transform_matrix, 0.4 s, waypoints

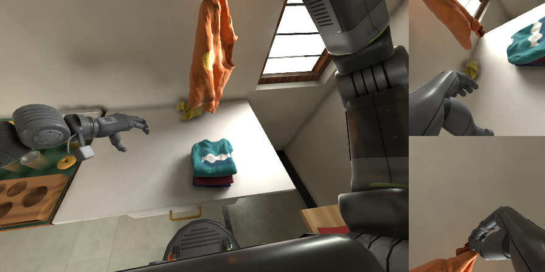R 575 -81 1399, 83 6 -55, 44 52 73, 0, tips 15 43 125, 22 52 126, 8 54 126, -13 47 121, -28 49 110. L 419 190 1001, 18 -8 -98, -64 75 -17, 80, tips 15 1 124, 21 -94 125, 4 -95 125, -13 -94 122, -28 -96 107. Base. Head -8 48. Camera 88 -10 1382, 63 -9 -77, -14 -99 1
right matrix: -0.331 0.444 0.833 0.575 0.849 0.525 0.058 -0.081 -0.411 0.726 -0.551 1.399; gripper: 0.000; thumb: 0.015 0.043 0.125; index: 0.022 0.052 0.126; middle: 0.008 0.054 0.126; ring: -0.013 0.047 0.121; little: -0.028 0.049 0.110
left matrix: -0.750 -0.637 0.177 0.419 -0.656 0.751 -0.075 0.190 -0.085 -0.173 -0.981 1.001; gripper: 0.080; thumb: 0.015 0.001 0.124; index: 0.021 -0.094 0.125; middle: 0.004 -0.095 0.125; ring: -0.013 -0.094 0.122; little: -0.028 -0.096 0.107
base: 0.000 0.000 0.000
head: -0.140 0.837

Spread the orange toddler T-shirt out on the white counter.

right matrix: -0.310 0.428 0.849 0.574 0.855 0.516 0.053 -0.079 -0.415 0.742 -0.526 1.411; thumb: 0.021 0.086 0.098; index: 0.019 0.028 0.114; middle: 0.005 0.038 0.118
left matrix: -0.750 -0.637 0.177 0.418 -0.656 0.751 -0.075 0.191 -0.085 -0.172 -0.981 1.001; gripper: 0.081; index: 0.021 -0.094 0.126; middle: 0.003 -0.095 0.126; ring: -0.013 -0.095 0.122; little: -0.027 -0.095 0.107
head: -0.147 0.835
